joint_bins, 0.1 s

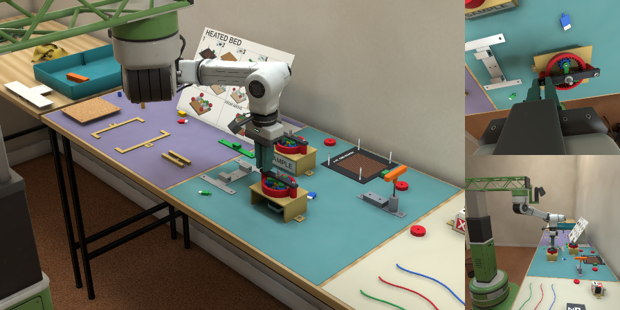R joints -56 71 95 130 -72 -98 -74, 622 -55 110, 0 0 -100, 0 -100 0, 13. Torso joints 454. Base. Camera -407 -1126 934, 57 67 -47, 75 -66 -3

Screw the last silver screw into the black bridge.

128 130 130 128 127 131 87 36 128 128 128 128
